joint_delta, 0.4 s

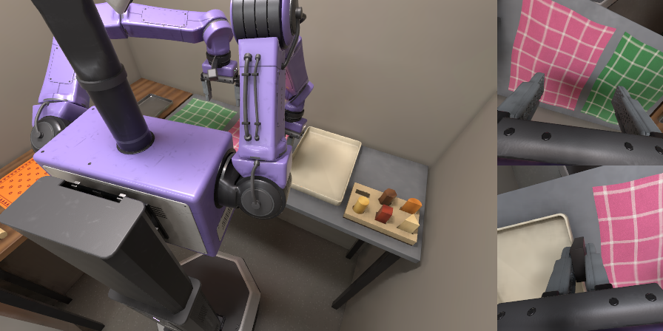R joints 160 -8 -4 124 31 -56 15, 376 -238 104, -19 5 -98, 24 97 1, 18. L joints 127 15 74 96 95 99 -137, 424 -17 233, 0 0 -100, 0 100 0, 94. Torso joints 735. Base. Camera -206 -308 693, 62 21 -76, 30 -95 -2

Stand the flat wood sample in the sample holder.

R560618365519232503105482 L501501500502500500501500 B500500500
